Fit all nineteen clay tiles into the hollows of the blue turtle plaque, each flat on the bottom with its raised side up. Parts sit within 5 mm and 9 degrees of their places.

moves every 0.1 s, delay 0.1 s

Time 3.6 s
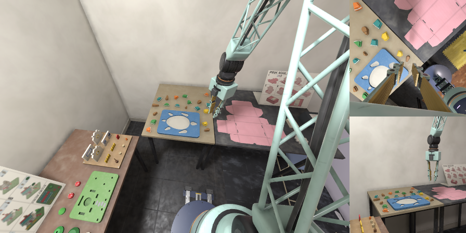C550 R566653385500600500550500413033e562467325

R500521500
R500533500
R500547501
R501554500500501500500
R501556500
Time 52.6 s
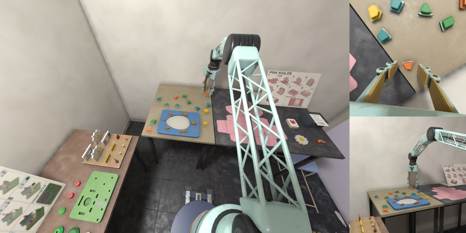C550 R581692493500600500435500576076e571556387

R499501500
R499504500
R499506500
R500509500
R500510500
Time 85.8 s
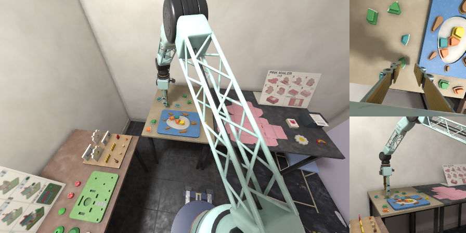C550 R479688453501600497491497400050e508528369

R468508544
R475507535503501502500
R482506527
R489504516
R494504509
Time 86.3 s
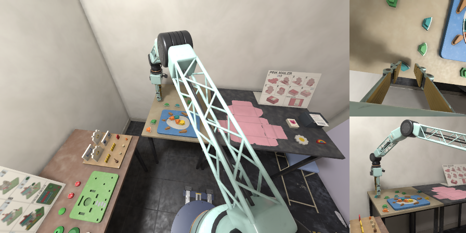C550 R465691473501600498490498401050e501552376

hold
hold
hold
hold
R500504501
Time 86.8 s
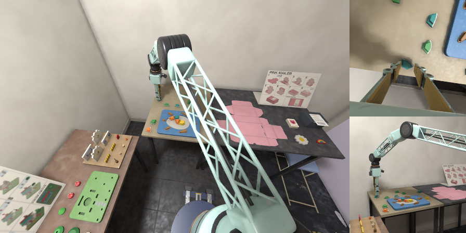C550 R463692475500600500490500401050e501554377

R500509501
R500512500
R500511500
R500508500
R500506500500501500483
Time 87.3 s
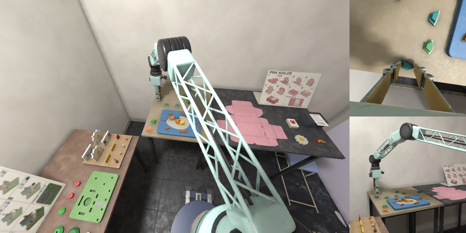C550 R463695475500600500490500401050e501557378

R500503500
hold
hold
hold
hold
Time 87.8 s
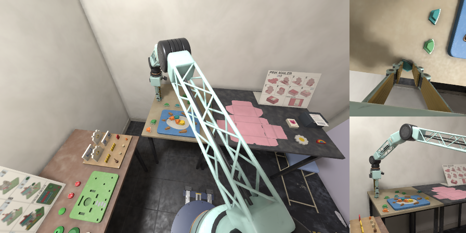C550 R463697475500600500489500401035e500558378

R500499500
R500495500
R501489499
R502485497500499500500
R506484493500498500500
R514485484500497500500
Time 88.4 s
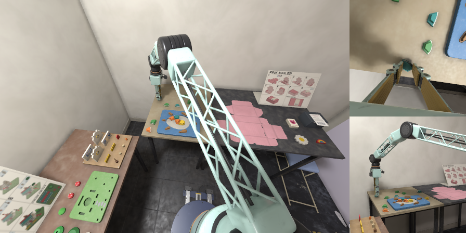C550 R464693474500600500490500401035e501554377

R524487472499495500500
R533490461499493500500
R540492454499491499500
R543494449498490499500
R543494448497490499500
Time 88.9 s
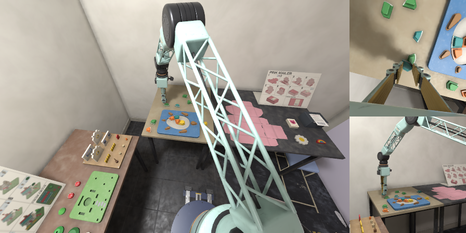C550 R479688457499600503502503400035e508530370

R543496449497490499500
R544497450497490498500
R544497450497491498500
R544498449497491498500
R543501449497490499500
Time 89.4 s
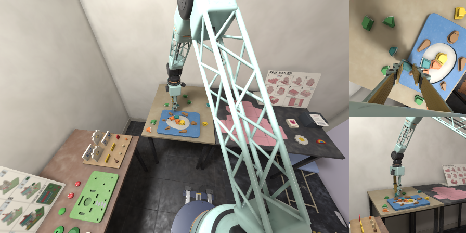C550 R502686431499600503519503402035e520508361

R542504450497490499500
R541505452497491499500
R538506456497492498500
R530506465498493498500
R521505475498495499500
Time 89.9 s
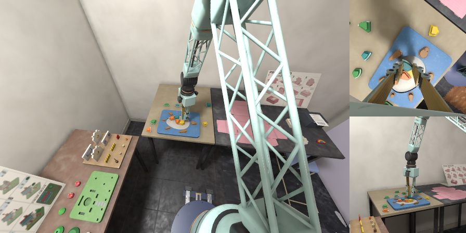C550 R523688406499600502535502406035e532497355

R513503485498497499500
R507503493
hold
hold
hold
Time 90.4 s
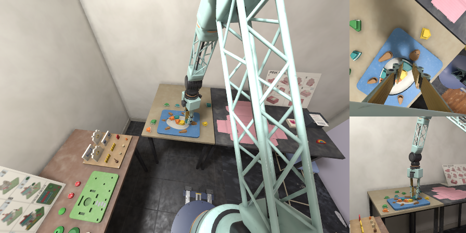C550 R528689400500600500538500408035e536496354

hold
hold
R500502500
R500504500
R500505500
R500505500
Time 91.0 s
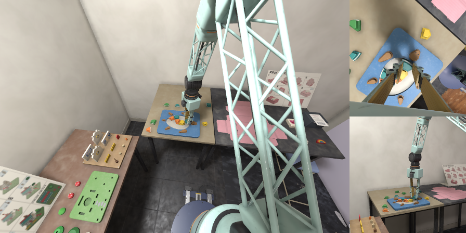C550 R528689401500600500538500408035e535496355

R500505501
R500505501
R500504500
R500504499
R500504499
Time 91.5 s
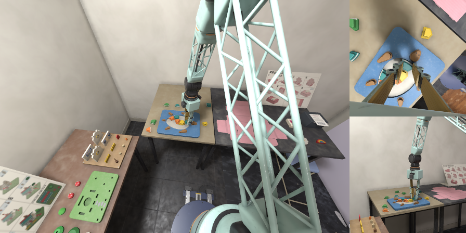C550 R528692401500600500538500408035e535498357

R500505500
hold
R500502500500500500510
R500501500500500500508
hold
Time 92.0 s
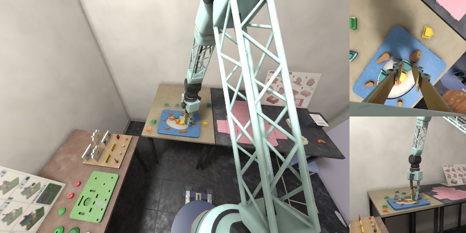C550 R528694401500600500538500408037e535500358

R500500500
hold
hold
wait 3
R500496500
R500491500
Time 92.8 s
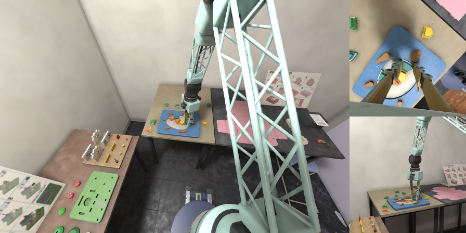C550 R528694401500600500538500408044e535500358

R500486500
R500485501500499500497
R500487503500498500500
R501490508499496500500
R503496520499491500500
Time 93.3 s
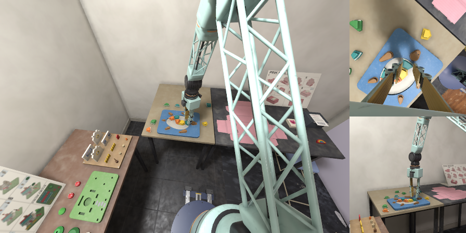C550 R528689401500600501539501408041e536495354

R505500534500485500500
R507502548500479500500
R508502556500475500500
R509503561501473500500
R509504562502472500500
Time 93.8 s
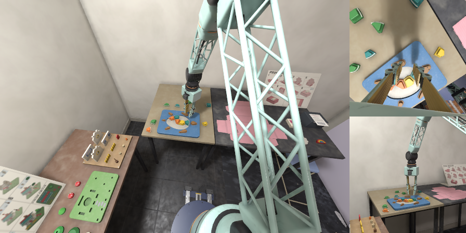C550 R530687420500600499565499424041e539502360

R509504562502472500500
R508506561502473500500
R508506559503474500500
R508507554503476500500
R507506543503481500500
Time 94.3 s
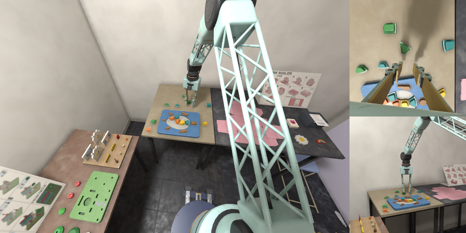C550 R534689451500600497593499464041e542520372

R505506532503486500500
R502504519503492500500
R500503510503496500500
hold
hold
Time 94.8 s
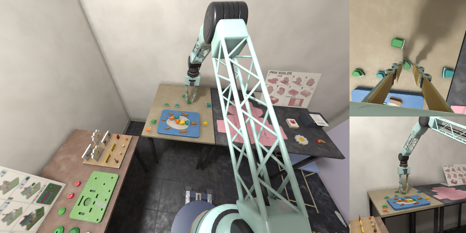C550 R537692466500600498599500486041e544531378

hold
R500504500
R500509501
R500512500
R500511500
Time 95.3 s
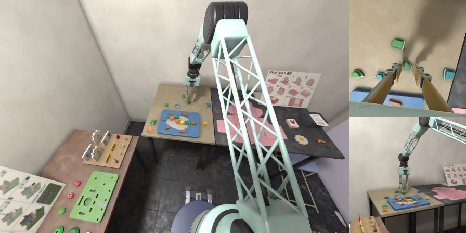C550 R536693466500600500599500486041e544531378

R500508500
R500506500500499500483
hold
hold
hold
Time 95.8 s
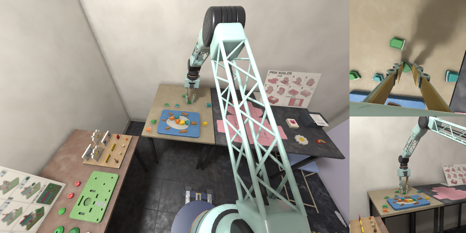C550 R536697466500600500599500487028e544533379

hold
R500495500500500500497
R500489500500500500497
R499485497500500500497
R498484492
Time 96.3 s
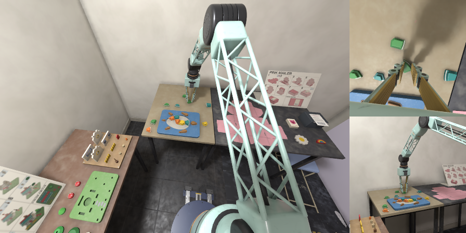C550 R536694466500600500599500487026e544532378

R496485479
R493487465
R489491451
R487493442
R487494438
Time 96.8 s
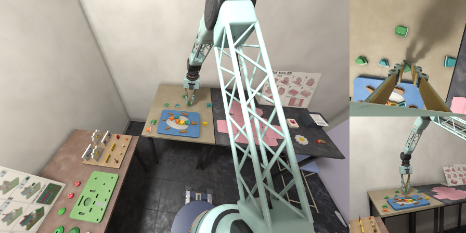C550 R534688453500600502599501487026e542518371

R487496437
R487500440
R489504446
R491505456
R493505467497499500500
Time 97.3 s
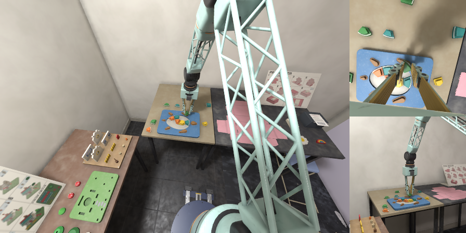C550 R527688419500600502599500487026e537502359

R496504481
R499503492
R500501498
hold
hold
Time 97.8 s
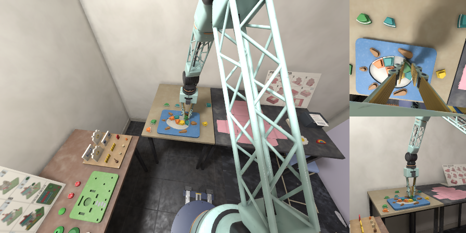C550 R525689412500600500599500488026e535500358

R500501501
R500503501
R500505500
R500506500
R500505500
R500504500
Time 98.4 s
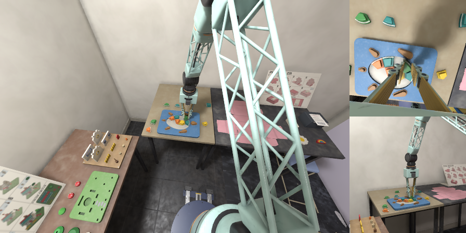C550 R525691412500600500599500488026e534501359

R500504500
R500504500
R500505500
R500505500
R500504500
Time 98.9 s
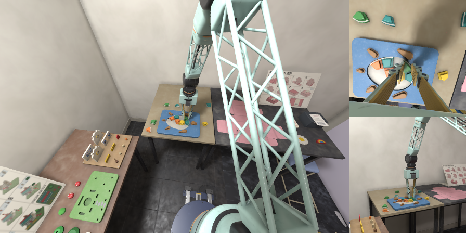C550 R525693412500600500599500488026e534503360

R500502500
R500501500500499500510
R500501500500499500508
hold
hold
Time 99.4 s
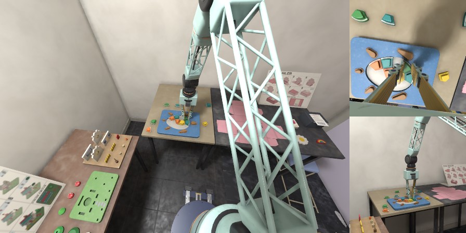C550 R525694412500600500599500488027e534504361

hold
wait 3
R500496500
R500491500
R500486500
R500485500500501500540
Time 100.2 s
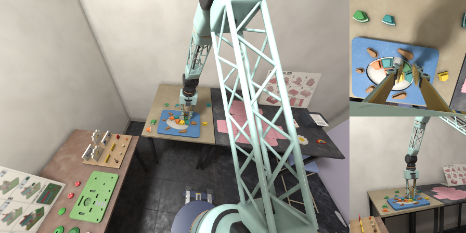C550 R525693412500600500599500488035e534503360

R502487502500503500500
R507490505500506500500
R517495514500514500500
R528499522500524500500
R540502531500534500500
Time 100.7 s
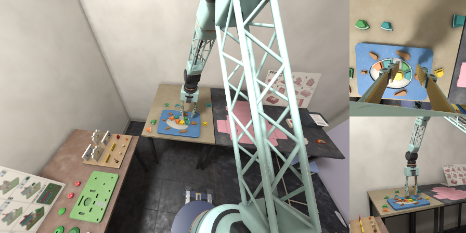C550 R529687415500600501598500478071e537499358

R547502537500540500500
R551503540500543500500
R551504540501544500500
R551505540501545499500
R551505539501544499500
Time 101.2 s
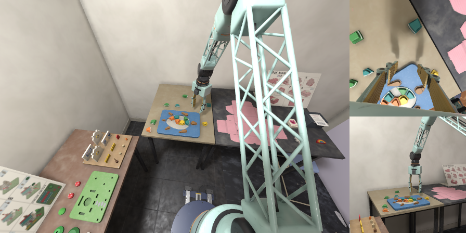C550 R552688433499600499560499420075e554508365

R548506538502541498500
R545506535502538498500
R535506528502531498500
R527506521502522499500
R515504512502513498500
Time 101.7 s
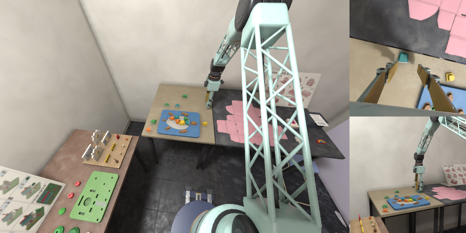C550 R575690452499600498492498400075e569520372

R507502506502506498500
R501501502
hold
hold
hold
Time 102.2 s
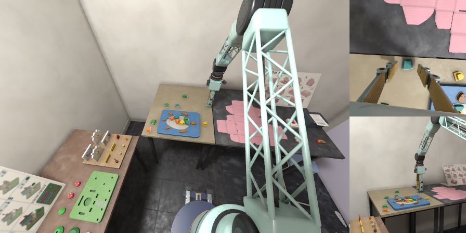C550 R580692456500600500480500402075e571523374

hold
R499500500500500500471
R499501500
R499503500
R500506500
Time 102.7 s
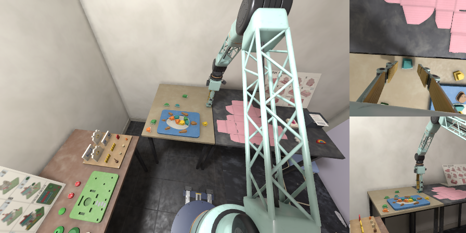C550 R579692455500600500480500402071e571523374

R500509500
R500510500
R500509500
R500507500
R500504500
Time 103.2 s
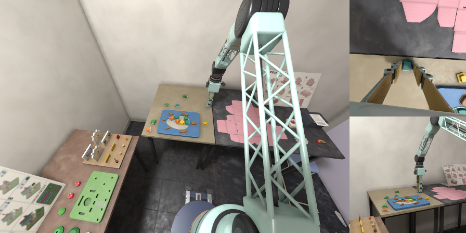C550 R579696455500600500480500402046e571525375

R500502500500500500485
hold
hold
hold
R500499500
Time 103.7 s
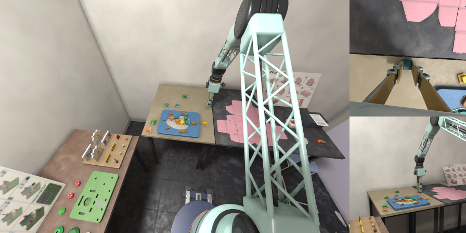C550 R579697455500600500480500402032e571526375

R500495500
R500489499
R498485497500499500500
R494484494500497500500
R484486486500490500500
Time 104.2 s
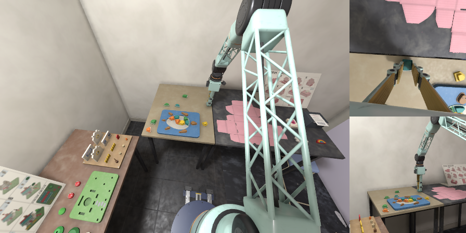C550 R579693455500600500480500402032e571523374

R475487477500484500500
R465491466499478500500
R459493460499474500500
R454495456499471500500
R454495456499471500500
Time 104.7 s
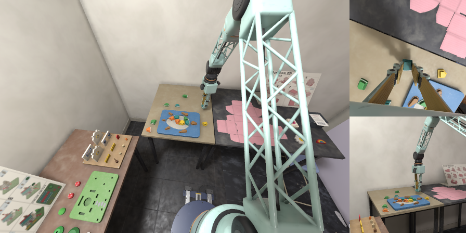C550 R563687439501600501516501401032e562511367

R455496455498470501500
R455497455497471501500
R455497456498471501500
R454498456498471500500
R455500456498471500500
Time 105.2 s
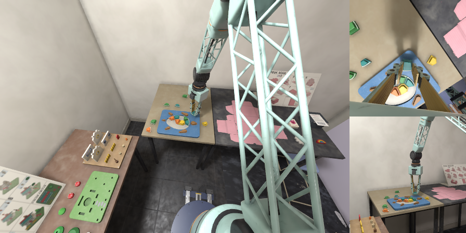C550 R539686416501600502564501423032e546499358

R455504457497471501500
R458506459497472501500
R461506462498475501500
R468506469498480501500
R477505477498485501500
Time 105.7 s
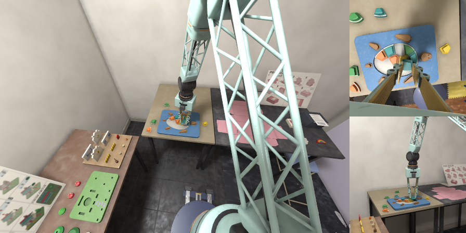C550 R518688394501600501593500463032e529493351

R487504487498491501500
R494502494499496501500
R498501499
R499501500499500501500
hold
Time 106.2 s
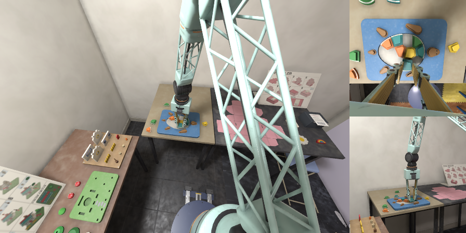C550 R513689389501600501597500474032e523493350

R500500500
hold
R500502500
R500504500
R500506500
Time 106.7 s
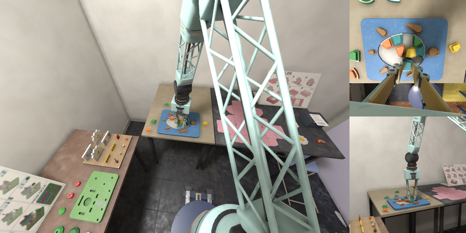C550 R512689389500600500597500474032e523494350

R500505500
R500505500
R500504500
R500504500
R499504500
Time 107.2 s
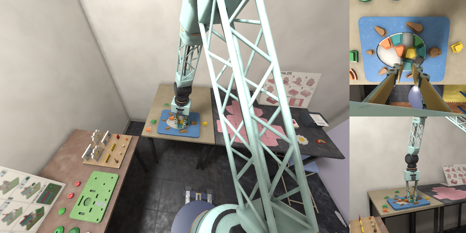C550 R512692389500600500597500474032e523496352

R500504500
R500504500
R500503500
R500503500500500500507
hold
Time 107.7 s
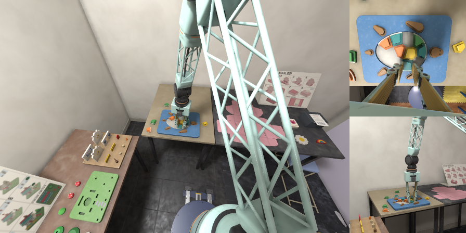C550 R512694389500600500597500474032e522497353

hold
hold
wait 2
R500495500
R500491500
R500486500
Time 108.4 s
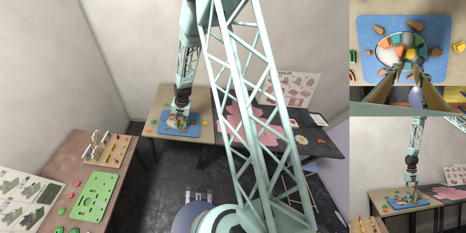C550 R512694389500600500597500474039e523497353

R499485500500500500504
R497486499500498500500
R492491499500495500500
R480496500500488500500
R468498500500480500500
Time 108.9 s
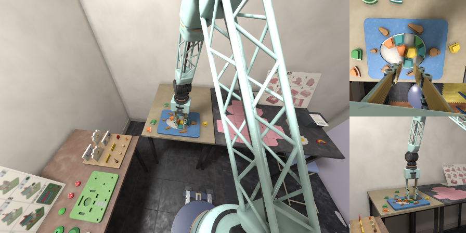C550 R512688389500600500597500476043e523492349

R455501498500472500500
R447502497500466500500
R442503498500463500500
R442504498500463500500
R442505497499464501500
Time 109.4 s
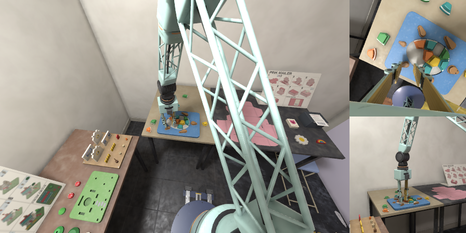C550 R488687388501600500596499528043e506495345

R442505497499464502500
R446505498500465502500
R450506498500468502500
R459506498500475502500
R470504499500482502500
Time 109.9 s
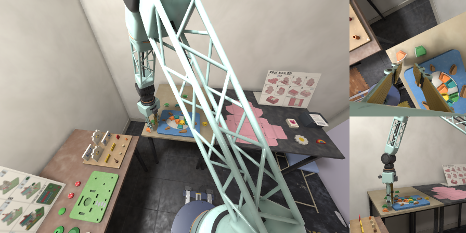C550 R459690387502600500561499580043e487501340

R483503499500489502500
R492503500500495502500
hold
hold
hold
